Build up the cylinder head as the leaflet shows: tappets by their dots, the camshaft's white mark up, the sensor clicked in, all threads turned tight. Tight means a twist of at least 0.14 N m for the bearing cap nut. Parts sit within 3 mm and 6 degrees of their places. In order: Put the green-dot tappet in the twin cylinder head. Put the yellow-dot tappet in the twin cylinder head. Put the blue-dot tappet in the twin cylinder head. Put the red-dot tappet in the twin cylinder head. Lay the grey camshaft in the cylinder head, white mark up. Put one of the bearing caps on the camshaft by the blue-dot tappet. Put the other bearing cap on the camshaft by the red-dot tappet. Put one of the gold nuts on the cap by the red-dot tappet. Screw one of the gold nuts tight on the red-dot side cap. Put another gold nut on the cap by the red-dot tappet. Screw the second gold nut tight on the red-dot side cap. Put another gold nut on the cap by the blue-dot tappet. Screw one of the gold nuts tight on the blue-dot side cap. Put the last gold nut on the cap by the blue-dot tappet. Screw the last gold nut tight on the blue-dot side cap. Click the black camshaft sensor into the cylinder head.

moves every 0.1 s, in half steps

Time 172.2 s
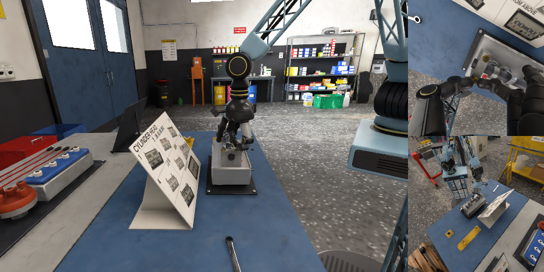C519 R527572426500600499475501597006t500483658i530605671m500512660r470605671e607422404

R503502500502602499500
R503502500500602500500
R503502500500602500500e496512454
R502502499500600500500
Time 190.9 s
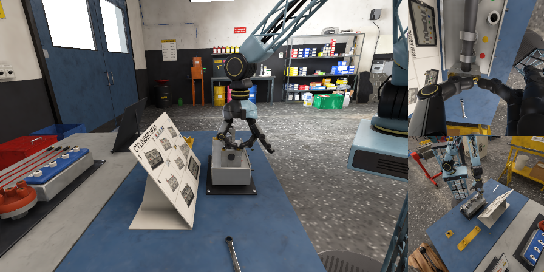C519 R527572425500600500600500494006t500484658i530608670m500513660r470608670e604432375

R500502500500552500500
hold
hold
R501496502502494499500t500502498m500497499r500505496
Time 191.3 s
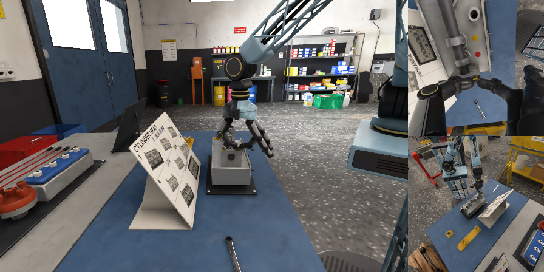C519 R527572425500600500596500471006t500484658i530608670m500513660r470608670e603435371

R501492502502484499500t500501499m500499499r500502499
R501492502500452500500t500499500m500501500r500501500
R501496502500418500500
R500498503500400500500t500497500i500506496m500504500r500505496
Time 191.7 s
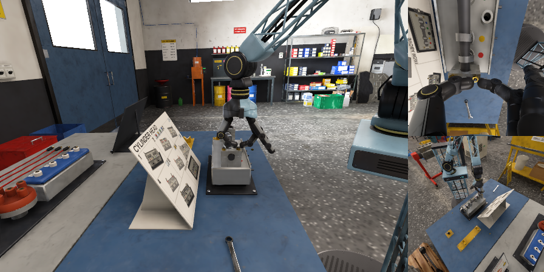C519 R528571425501600500600499502006t500484658i530608670m500513660r470608670e605432376

R500500500500396500500t500496500i500511492m500505500r500511492
R500500500500396500500t500497500i500513490m500504500
R501500502500396500500i500511491r500508494e506478549
R498498501498396501500i500507494r500505495
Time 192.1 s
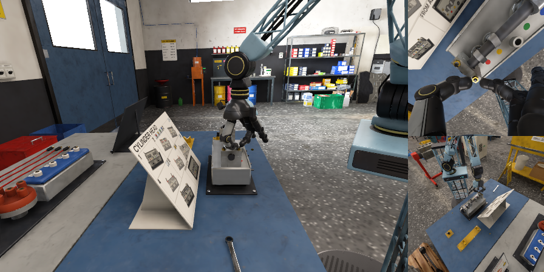C519 R527571426501600501572499570014t500480658i530620661m500517660r470617664e606427387

R500498500498396501500i500504496r500506495
R501500502500398500500r500507493
R501500502500400500500i500502499r500506495
R500500500500402500500e503492536
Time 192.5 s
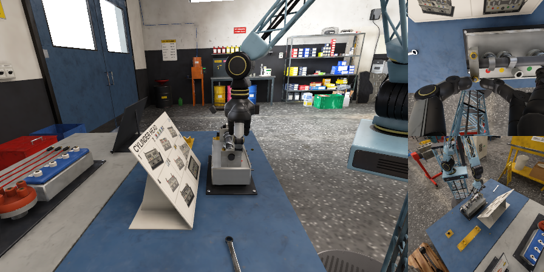C519 R527571425501600500507500600014t500480658i530624657m500518660r470622660e607423397

R498498501500402500500r500504496
R498498501500400500500r500504497
R498500501500400500500
R500500500500400500500r500502498
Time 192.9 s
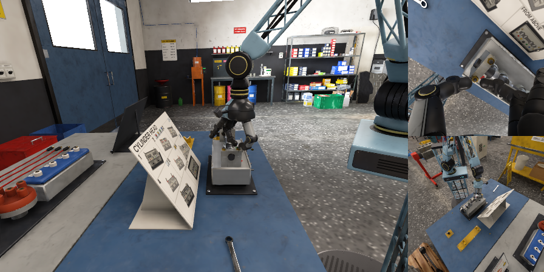C519 R527571426500600501440500580014t500480658i530625657m500518660r470624658e608422405

R502500499500402500500
R499500498499402498500
R500500500499402498500e499496527
R500500500500402500500
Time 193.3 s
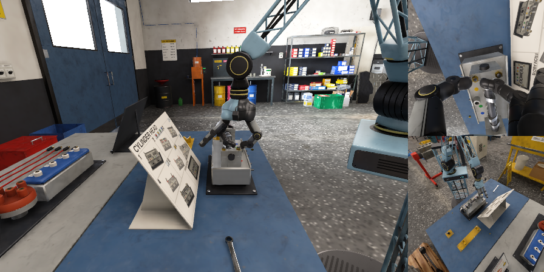C519 R527571425501600500402501522014t500480658i530625657m500518660r470625657e608421411

R502500499498404501500
R500500500498404501500
R498498501500404500500
R500498500500404500500
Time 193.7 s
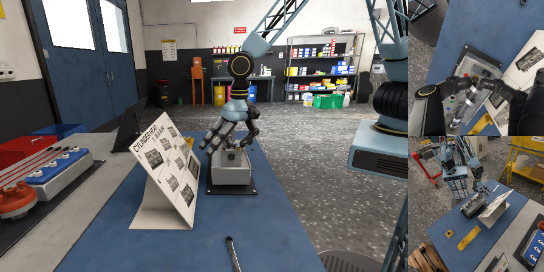C519 R527571425500600500411500454014t500480658i530625657m500518660r470625657e608420417

R500500497500406500500
R500502500500406500500e501500520
R502500499500404500500
R502498499500404500500
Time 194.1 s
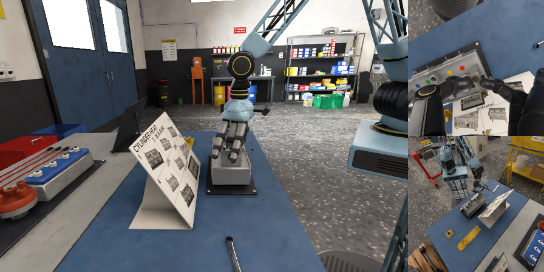C519 R527571425500600500460500408014t500480658i530625657m500518660r470625657e608420422

R501500502500404500500
R501500502500404500500
R502500499500404500500
R502500499500406500500
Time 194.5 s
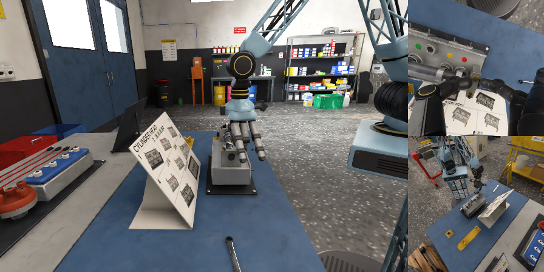C519 R527571425500600500527500404014t500480658i530625657m500518660r470625657e609420428

R501500502500406500500e499502521
R501502502500404500500
R500504500500402500500
R501508502500402500500
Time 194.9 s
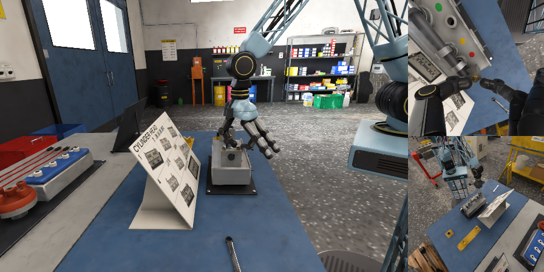C519 R527572425500600500582500443014t500480658i530625657m500518660r470625657e608420433

R500506500500428500500
hold
R502500499500494500500
hold
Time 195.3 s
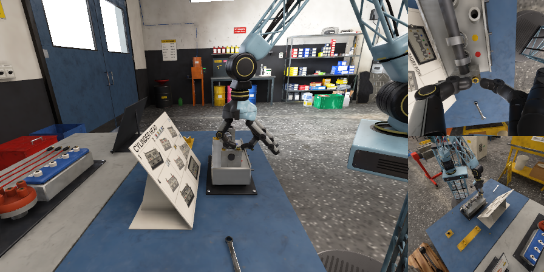C519 R527573425500600500596500472014t500480658i530625657m500518660r470625657e608421437

Rt500501500m500499500
Rt500504500m500496500
Rt500505500m500495500
Rt500505500m500495500
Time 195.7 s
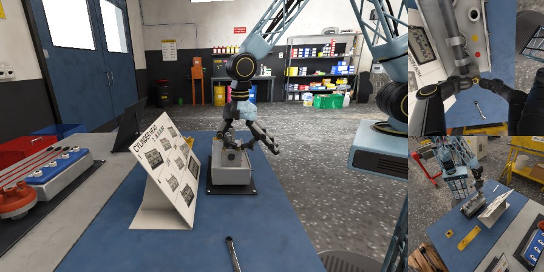C519 R527573425501600500596500472009t500483658i530625657m500515660r470625657e608421437

Rt500501500m500495500
R500500500m500499499
Rt500501498i500497502m500496497r500496503
Rt500502498i500494505r500493506
Ri500493506m500496498r500493506
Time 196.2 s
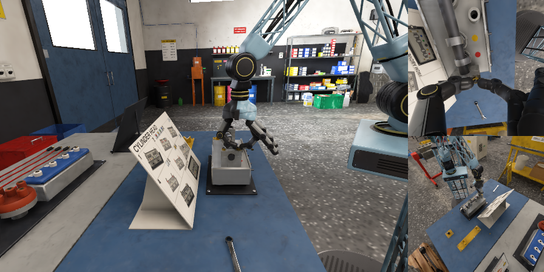C519 R527573425501600500596499472006t500483658i530622659m500513660r470622659e608421437

R500500500500528500500t500502499i500492506r500492506
R500500500500564500500i500492506m500496499r500492506
R499500498500590500500i500492506r500492506
R499500498500596500500i500492505r500492505
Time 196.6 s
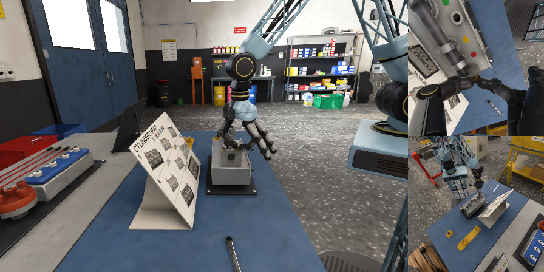C519 R527573425501600500579500439006t500483658i530613666m500513660r470613667e608421434

R498500501500596500500e500498464
R498500501500596500500
R498500501500598500500i500498501r500498501
R498500501500598500500
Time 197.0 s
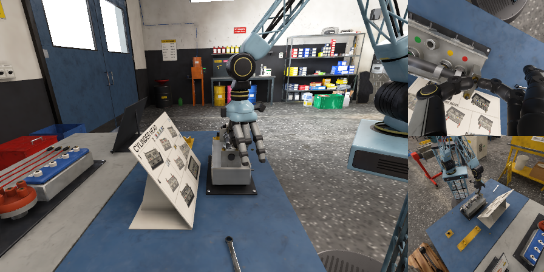C519 R527573425500600500522500402006t500483658i530607670m500512660r470606670e608420427

R498502501500596500500
R498502501500596500500i500499501
R500502500500596500500
R500502500500596500500
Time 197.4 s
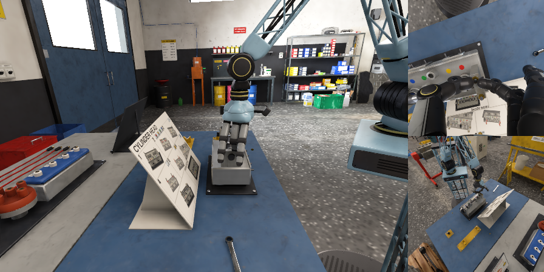C519 R527573425500600500454500411006t500483658i530606671m500512660r470606670e608420422

R501502502500596500500e496502467
R501502502500596500500
R501500502500596500500
R501500502500598500500
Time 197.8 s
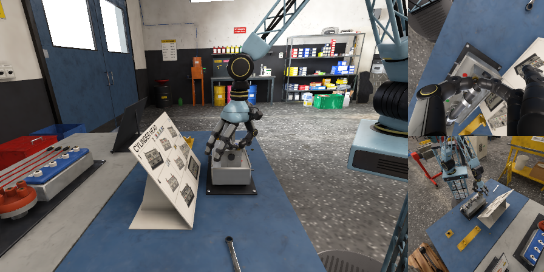C519 R527573425500600500408500460006t500483658i530605671m500512660r470606670e607421416

R501502502500598500500
R501502502500600500500
R501502502500600500500e497506464
R500502500500600500500
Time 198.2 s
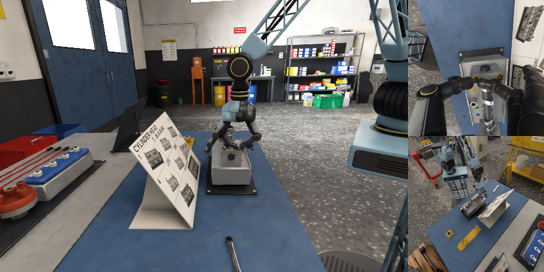C519 R527573426500600500405500530006t500483658i530605671m500512660r470606670e607421410

R500502500500600500500
R500502500500600500500
R502500499500600500500
R502500499500600500500e494508458
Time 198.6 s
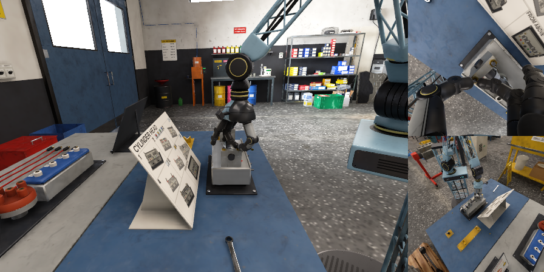C519 R527573426500600500448500585006t500483658i530605671m500512660r470606670e607422403

R502502499500600500500
R500502500500600500500
R500500500500600500500
R500502500500600500500
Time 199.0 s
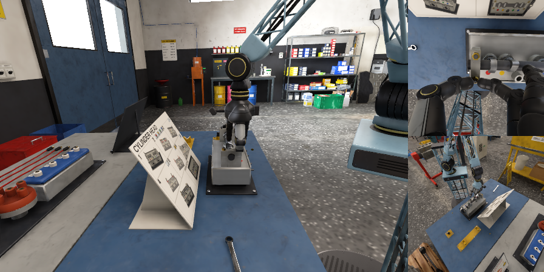C519 R527573426500600500516500599006t500483658i530605671m500512660r470606670e606424395

R502502499500602500500e494518448
R502500499500604500500
R502502499500604500500
R500502500500604500500
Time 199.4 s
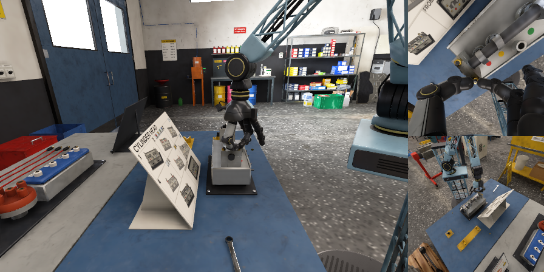C519 R528573425500600500578500562006t500483658i530605671m500512660r470606670e605428385

R500502500499604498500
R499502498499604498500e490534436
R499500498502604499500
R499500498502586499500
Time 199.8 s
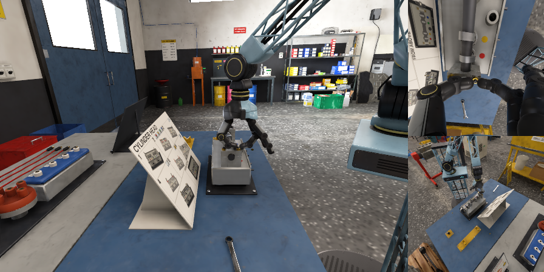C519 R528573425500600500600500492006t500483658i530605671m500512660r470606670e604434372

R500502500500546500500
R500502503500514500500
hold
hold
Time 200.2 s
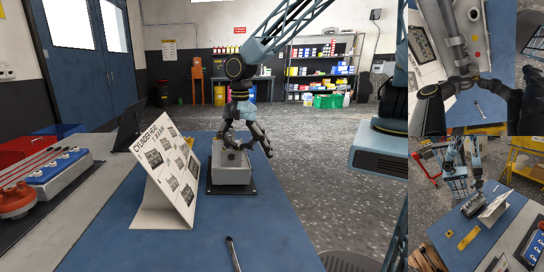C519 R528573425500600500596500471006t500483658i530605671m500512660r470606670e603436369

hold
R500494503500494500500
R501490504500484500500t500501499m500498499
R501490504500452500500t500499500m500500499
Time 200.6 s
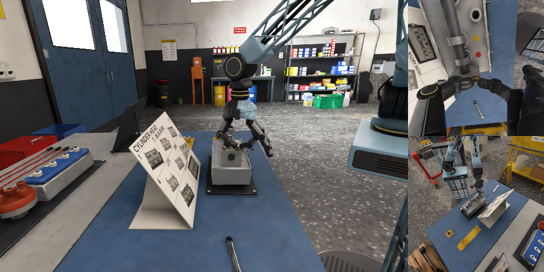C519 R528572425500600500597500476005t500484657i530605671m500512660r470606670e604435370

R500496500500418500500i500501499m500501500r500501499
R500498497500398500500t500495501i500510494m500506501r500510494
R500500500500394500500t500497501i500514490r500513492
R501498502500394500500i500514490r500514490
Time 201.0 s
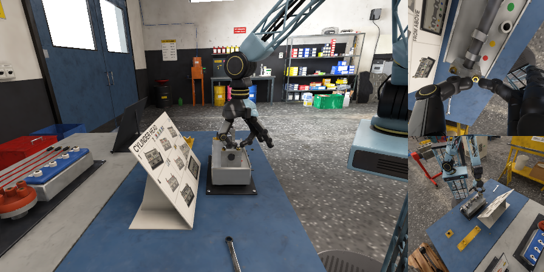C519 R528571425500600500592500540011t500481658i530615665m500516660r470614665e605429381

R500500503500396500500t500499500i500506495r500509493
R501498502500398500500i500503497r500505495e506482546
R500500500500400500500i500505496
R500500500500400500500r500505496
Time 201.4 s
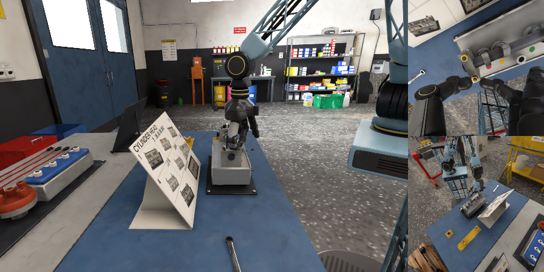C519 R527571425500600500542499591013t500481658i530617664m500517661r470620661e607425391

R498500501500400500500i500508493r500503497
R500498503500400500500i500505496r500503497
R500498500500400500500i500504496r500505496
R500498500497400500500r500503497
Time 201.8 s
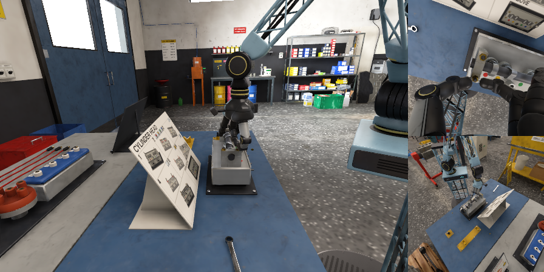C519 R527571426500600501471499596013t500480658i530623658m500517661r470619662e608423400

R500500500499400498500e501494533
R498500501500400500500i500501499r500505496
R499500498500402500500r500503497
R500500500500404500500
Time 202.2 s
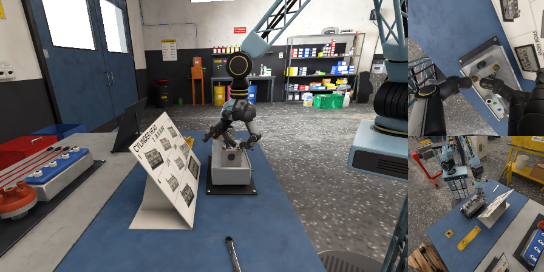C519 R527571425500600500416500554013t500480658i530625657m500517661r470621661e608421407

R501500502500404500500r500505496
R502500499500402500500r500503497
R500500500500402500500e500496526
R500500500500404500500r500505496
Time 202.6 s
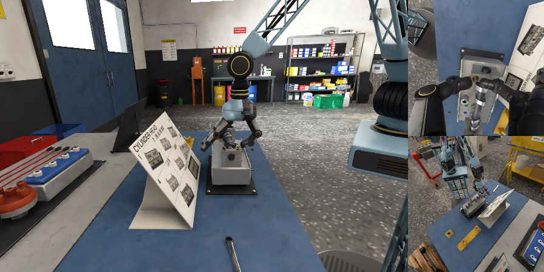C519 R527571425500600501401500487013t500480658i530625657m500517661r470619662e608420413

R500500497499404498500r500503497
R502498499499404498500
R500498500500404500500r500505496
R500500500500404500500r500503497
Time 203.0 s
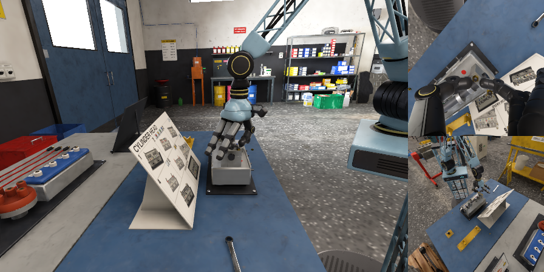C519 R527571425501600500432501427013t500480658i530625657m500517661r470619662e608420419

R502500499500404500500r500506495e502500522
R500502500500404500500
R502504499500402500500
R500508500500406500500
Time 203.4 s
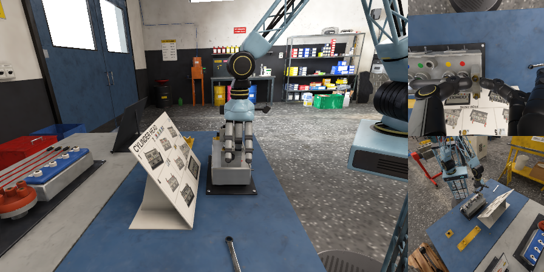C519 R527572425500600500494500400013t500480658i530625657m500517661r470624658e608420424

R501508502500434500500
hold
hold
hold
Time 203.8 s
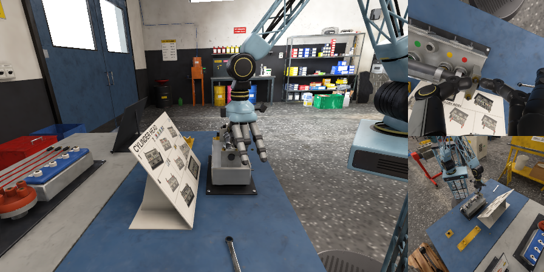C519 R527573425500600500524500403013t500480658i530625657m500517661r470624657e608420427

R500500500500500500500t500501500m500498499
Rt500505500m500495499
R500498500m500495500
Rm500495500
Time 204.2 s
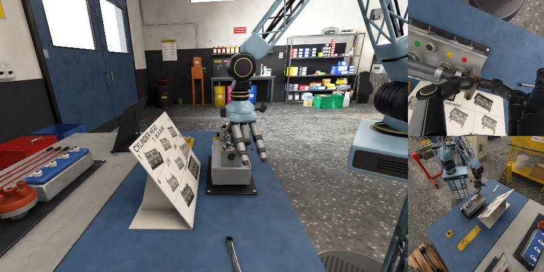C519 R527573425500600501524500403007t500483658i530625657m500514660r470624657e608420427

Rt500499500m500495500
Rt500501499m500497499
Rt500506496i500495504m500489493r500498502
Rt500512493i500493506m500482488r500494505
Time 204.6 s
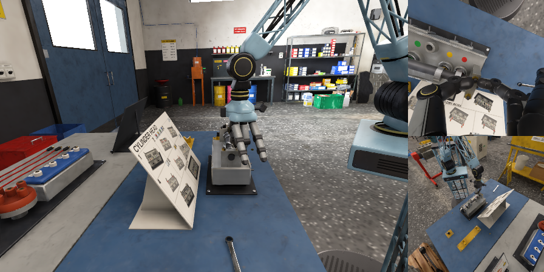C519 R527572425500600500524500403005t500483658i530624657m500512661r470624658e608420427

Rt500515491i500493506m500478485r500490508
Ri500492506
Rt500516491i500492506m500476484r500492506
Ri500492506r500492505
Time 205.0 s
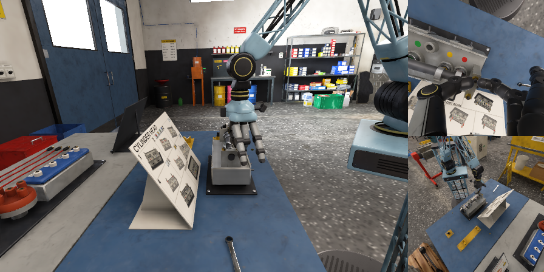C519 R527572425500600501524500403005t500484658i530615665m500512661r470614665e608420427

Ri500492505r500492505
Ri500492505r500492505
Ri500492505r500492505
R500502500500508500500i500492505r500492505
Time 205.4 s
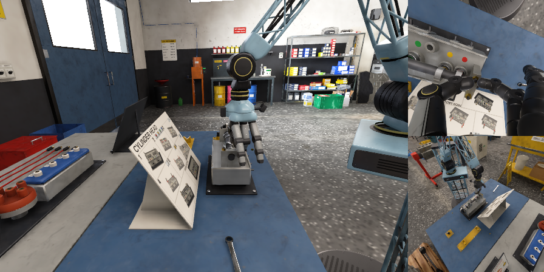C519 R527572425500600501524500403005t500484659i530605671m500512661r470605672e608420427

R500502500498538501500i500492504r500493503
R500504500497568500500
R500504500499584498500
R500504500500586500500i500497501r500497501e495502468
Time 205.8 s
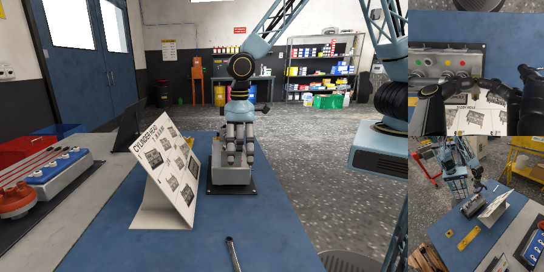C519 R527572425501600500485500401005t500484658i530597675m500513661r470598675e608420424

R500504500500586500500
R500504500500586500500
R500504500500586500500
R500504500500588500500
